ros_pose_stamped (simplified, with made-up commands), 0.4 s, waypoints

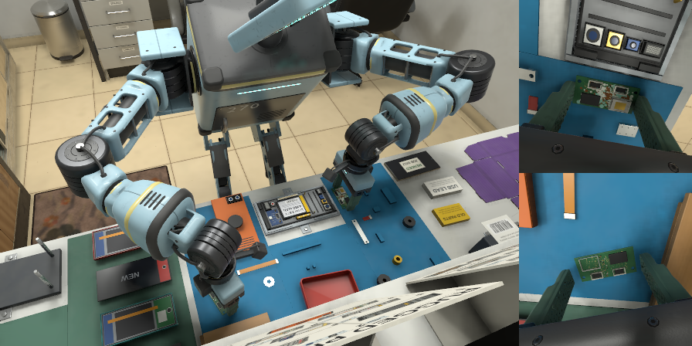R 593 -236 24, -1 0 -100, 94 34 -1, 77. L 421 140 12, 0 -1 -100, -100 -3 0, 69. Base. Camera 882 -269 770, -60 22 -77, 30 95 4
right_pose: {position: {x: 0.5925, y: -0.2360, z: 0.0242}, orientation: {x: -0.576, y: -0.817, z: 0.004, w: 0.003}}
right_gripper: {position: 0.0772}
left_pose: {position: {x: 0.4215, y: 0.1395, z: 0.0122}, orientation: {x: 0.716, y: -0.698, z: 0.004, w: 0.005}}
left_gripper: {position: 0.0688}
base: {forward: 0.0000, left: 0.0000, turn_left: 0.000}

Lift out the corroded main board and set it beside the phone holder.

right_pose: {position: {x: 0.5931, y: -0.2368, z: 0.0146}, orientation: {x: -0.580, y: -0.815, z: 0.004, w: 0.003}}
left_pose: {position: {x: 0.4215, y: 0.1395, z: 0.0127}, orientation: {x: 0.716, y: -0.698, z: 0.004, w: 0.006}}
left_gripper: {position: 0.0838}
